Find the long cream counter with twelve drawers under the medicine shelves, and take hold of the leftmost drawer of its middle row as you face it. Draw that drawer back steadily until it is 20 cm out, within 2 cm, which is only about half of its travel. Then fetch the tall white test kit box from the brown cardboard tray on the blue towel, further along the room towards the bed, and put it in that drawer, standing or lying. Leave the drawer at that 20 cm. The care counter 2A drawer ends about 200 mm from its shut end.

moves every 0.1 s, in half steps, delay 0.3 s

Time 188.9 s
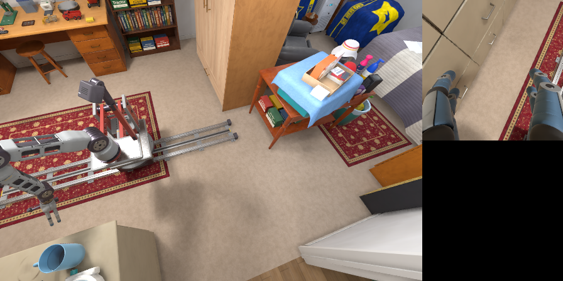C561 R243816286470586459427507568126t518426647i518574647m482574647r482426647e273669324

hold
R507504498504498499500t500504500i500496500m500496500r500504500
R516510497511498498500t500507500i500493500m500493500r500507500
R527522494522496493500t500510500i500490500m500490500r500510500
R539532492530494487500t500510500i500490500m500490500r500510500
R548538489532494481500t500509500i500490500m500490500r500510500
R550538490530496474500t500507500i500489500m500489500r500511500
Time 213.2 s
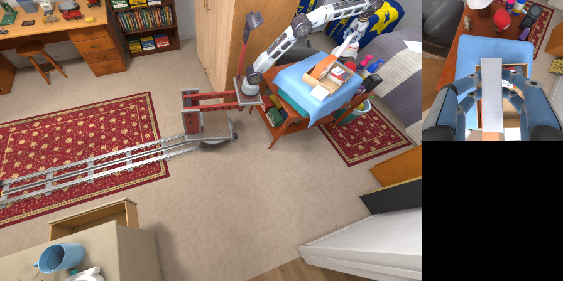C561 R748671551525595520564500423021t518481646i518518646m482518646r482481646e644648538

R397482442499522504500
R397496442499522504500
R395498441499522504500
R404500448499520502500
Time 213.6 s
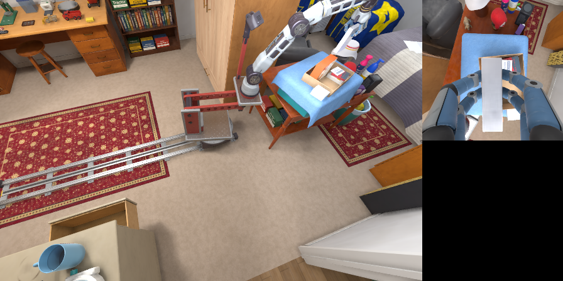C561 R735659544526595518557500417021t518481646i518518646m482518646r482481646e638645537

R420498456497518501500
R440500467497512501500
R456500474497508501500
R472500482499506502500
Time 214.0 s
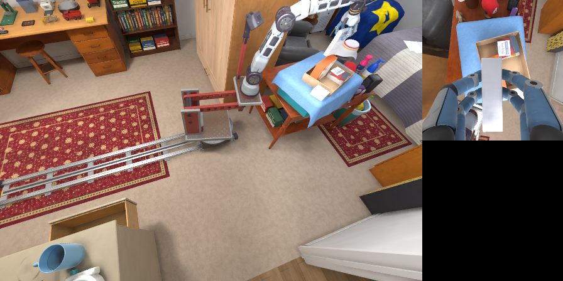C561 R715659533527595514544500410021t518481646i518518646m482518646r482481646e614637535

hold
hold
hold
hold
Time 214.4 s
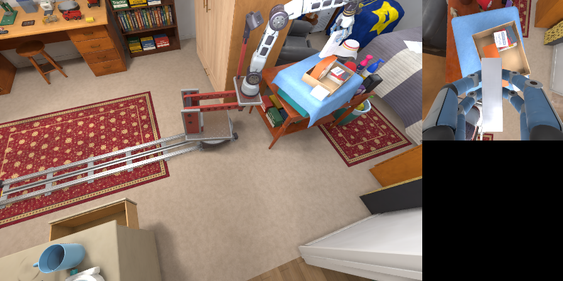C561 R706659528527595511538500408021t518481646i518518646m482518646r482481646e603635536

hold
B498499496
B495499490
B491498482
B487497475
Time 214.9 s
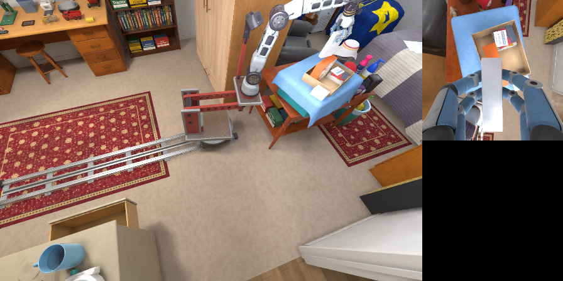C561 R707659528527596511538500408021t518481646i518518646m482518646r482481646e603635536

B483495467
B479494460
B476492452
B472490446
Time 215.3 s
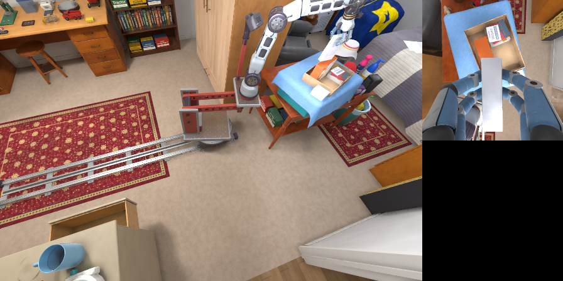C561 R702659516528596510533500406021t518481646i518518646m482518646r482481646e601635531

B468487440
B464484435
B461481430
B459478425
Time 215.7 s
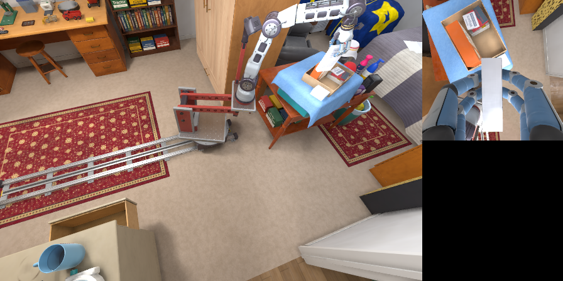C561 R688659486529596506520500402021t518481646i518518646m482518646r482481646e591635516

B458474420
B457469417
B456465414
B456461412
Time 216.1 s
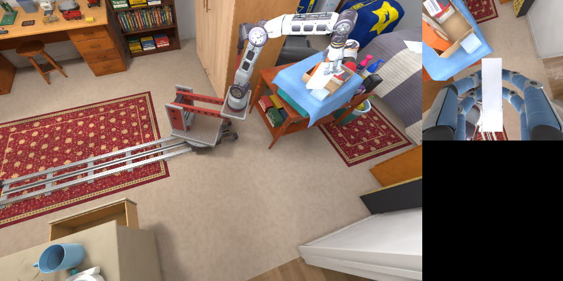C561 R660659444529596500500500400021t518481646i518518646m482518646r482481646e571635493

B457458410
B459454409
R499498502 B463451409
B466449409
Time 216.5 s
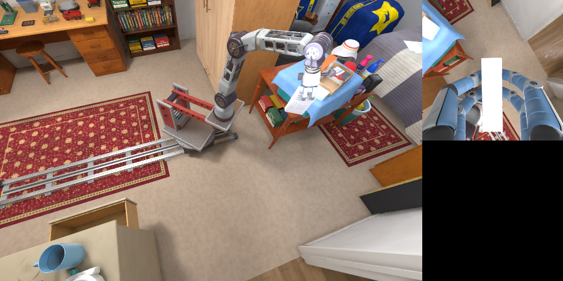C561 R614659396528596493476500403021t518481646i518518646m482518646r482481646e540635466

B470449410
B474448412
B478449415
B482450418
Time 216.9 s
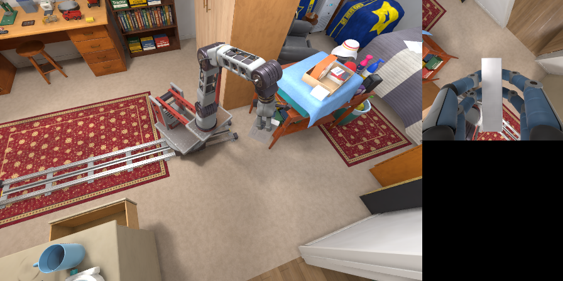C561 R556659353526596486452500412021t518481646i518518646m482518646r482481646e502635440

B487452421
B490455425
B493459430
B496463435
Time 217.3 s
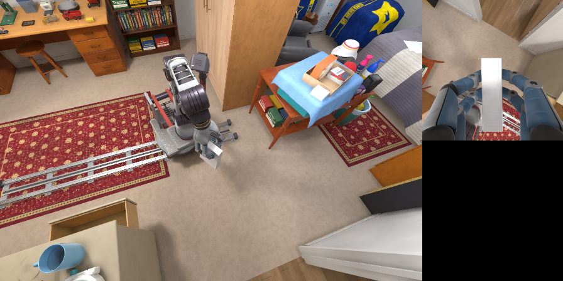C561 R495659322522596480433500426021t518481646i518518646m482518646r482481646e463635420

B498467441
B499471447
B500475454
B501479460
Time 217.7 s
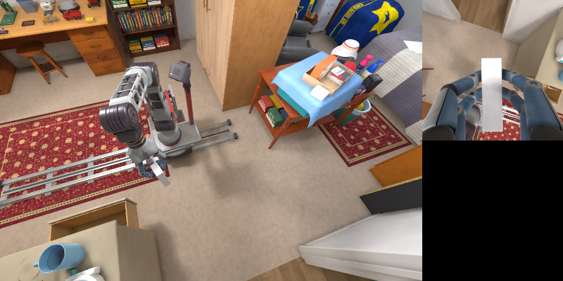C561 R443659304518596477420500440021t518481646i518518646m482518646r482481646e429635407

B502484467
B502488475
B501492483
B500495491
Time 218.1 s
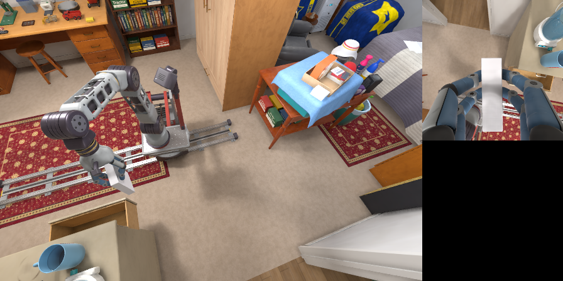C561 R410659297514596474413500451021t518481646i518518646m482518646r482481646e407635401

hold
hold
hold
hold
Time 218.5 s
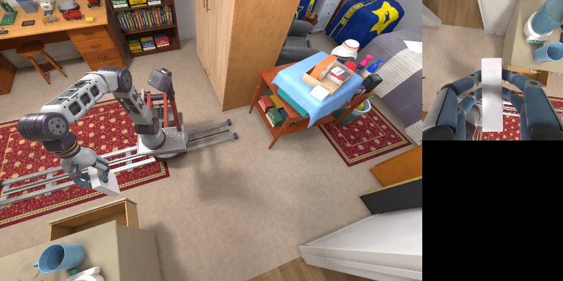C561 R399659296513596474411500455021t518481646i518518646m482518646r482481646e399635399

hold
R486518497
R472542495500502500500
R452568492
R440584490498504499500
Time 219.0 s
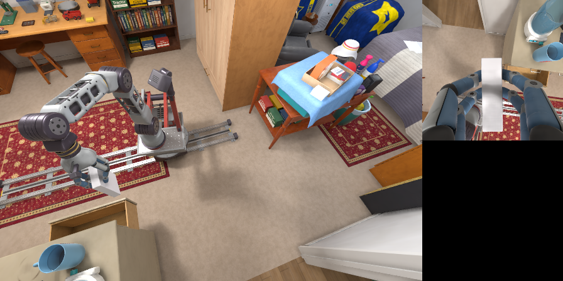C561 R399659296513596474411500455021t518481646i518518646m482518646r482481646e399635399

R432596489
R432598489500504500500
R432598488499504502500
R432596488
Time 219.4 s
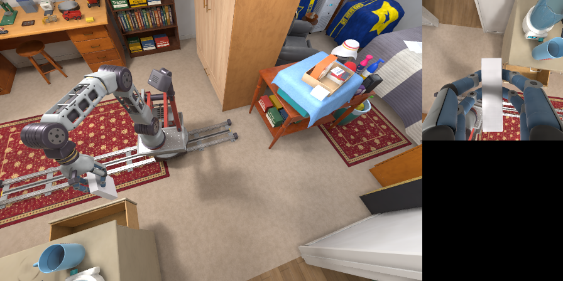C561 R390671294513596473410500456021t518481646i518518646m482518646r482481646e398635401

R434596490497504501500
R432598489
R432596489500504500500
R432598488500504500500
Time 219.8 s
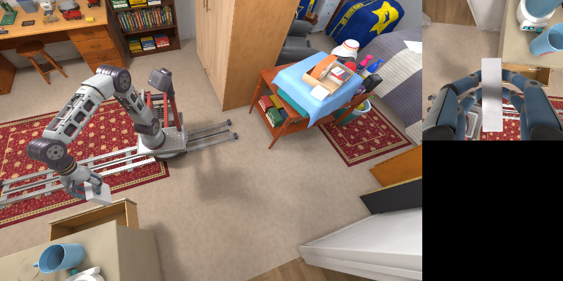C561 R377691292513595473409500458021t518481646i518518646m482518646r482481646e396635400

R434598488
R436600489499504502500
R437600485499504502500
R442602484497504501500
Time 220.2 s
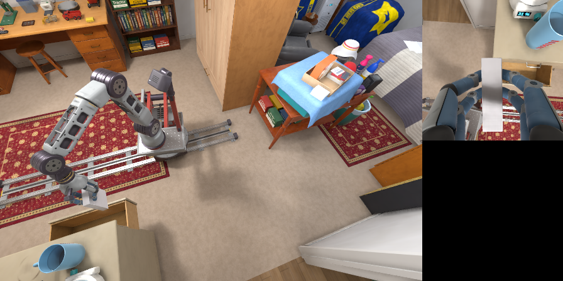C561 R363711290513595472408500460021t518481646i518518646m482518646r482481646e392637393

R444604485498504499500
R448606486
R450608485500504500500
R453608482499504502500
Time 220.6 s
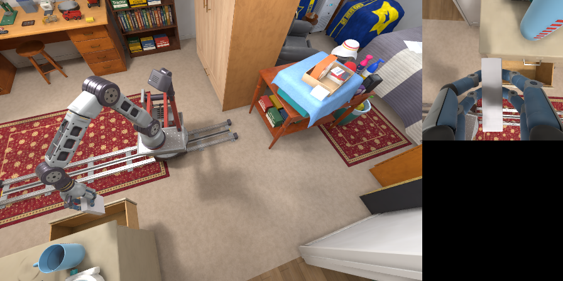C561 R351731287512595471407500462021t518481646i518518646m482518646r482481646e385639384

R455608483499504502500
R460610482497504501500
R462612483
R465614484500504500500
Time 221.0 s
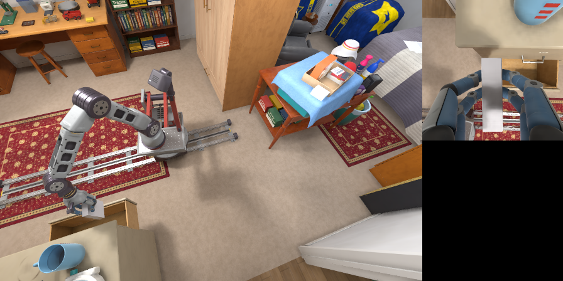C561 R340753284512595471406500465021t518481646i518518646m482518646r482481646e376645372

R469614485500504500500
R473614487
R479616487
R483616488
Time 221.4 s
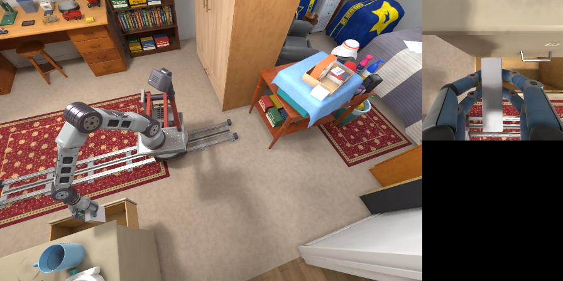C561 R333776280511595470406500466021t518481646i518518646m482518646r482481646e366655359

R487616489
R490618492m500477490
R496618492
R500618494
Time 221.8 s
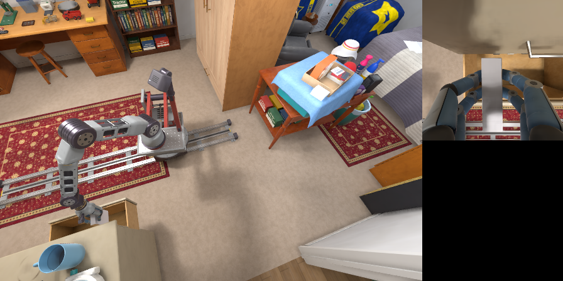C561 R328799278511595470405500467021t518481646i518518646m482518646r482481646e357668347

R500618494
R500618494
R501608496
R501594496
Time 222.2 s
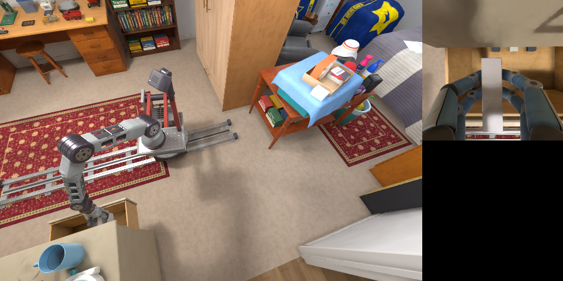C561 R327823276511595470405500467021t518481646i518518646m482518646r482481646e349684337

R499576496497502501500
R501562496
R501546498
R501532498
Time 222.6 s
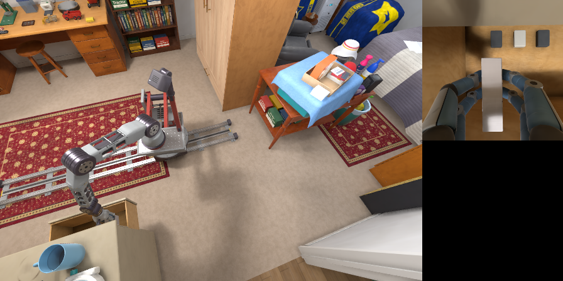C561 R327845275511595470405500467021t518481646i518518646m482518646r482481646e345701329

R500516500500500500500
R500504500
hold
hold
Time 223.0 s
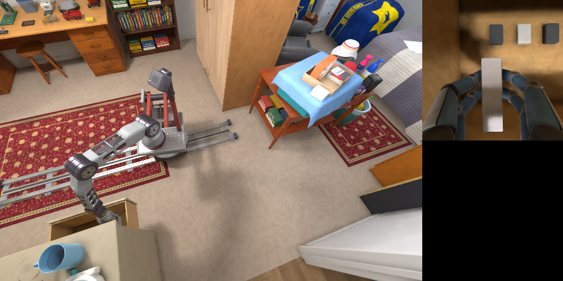C561 R327856275510594469405500468021t518481646i518518646m482518646r482481646e343710326

hold
R500502500
R500508500
R500512500
R500512500
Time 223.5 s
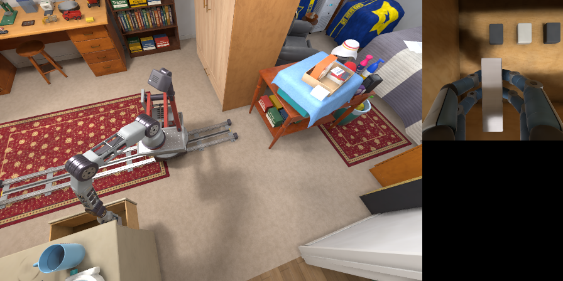C561 R327856275510594469405500468021t518481646i518518646m482518646r482481646e343711326

R500510500
R500512500
R500512500
R500512500
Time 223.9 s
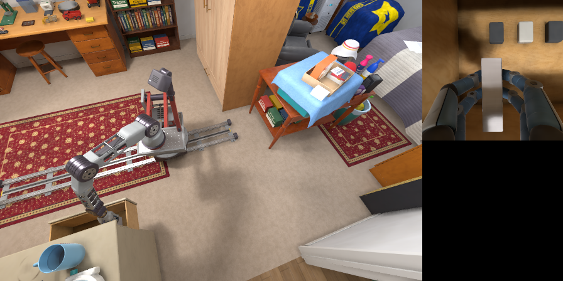C561 R327858275511594469405500468021t518481646i518518646m482518646r482481646e343712326

R500500500
hold
hold
hold
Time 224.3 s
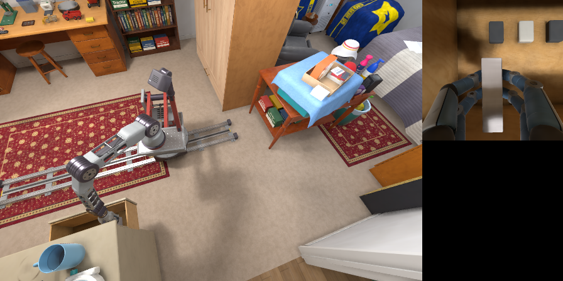C561 R327860275510594469405500468020t518481646i518518646m482517646r482481645e343714325

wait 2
R502500501t500510497i500485495m500487496r500514496
Rt500501500i500498500m500499500r500501500
Rt500499500i500501500m500501500r500499500
hold
Rt500500499i500500499m500500499r500500499
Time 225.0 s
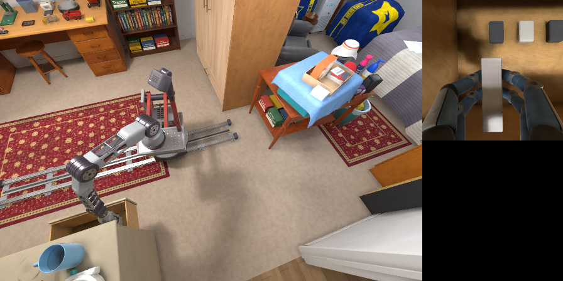C561 R327859275510594469405500468021t518481646i518518646m482518646r482481646e343713325

Rt500499500i500500499m500500499r500499500
Rt500496500i500504500m500504500r500496500
Rt500491500i500511500m500510500r500490500
Rt500488500i500514500m500514500r500488500
Ri500510500m500511500
Rm500506501r500495501
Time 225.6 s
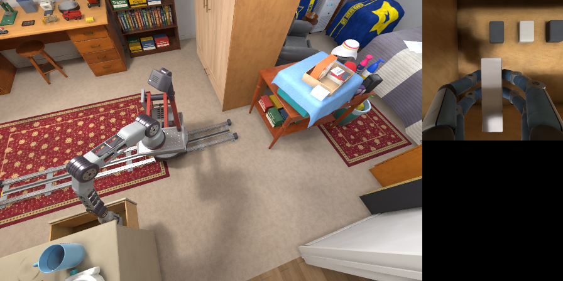C561 R327859275510594469405500468029t518477646i518522646m482522646r482477646e343713325

hold
R500492500
R499476502
R499454504
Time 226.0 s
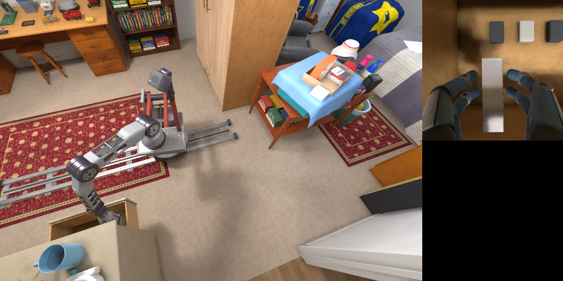C561 R327859275510594469405500468051t518466646i518533646m482534646r482466646e343713325

R498434506
R498416506
R498402506
R497396508
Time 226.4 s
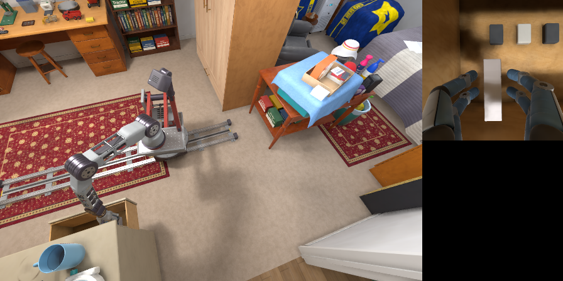C561 R327853275510594469405500468051t518466646i518533646m482534647r482466647e343709327

R498394512
R497396520
R498398531
R498404544
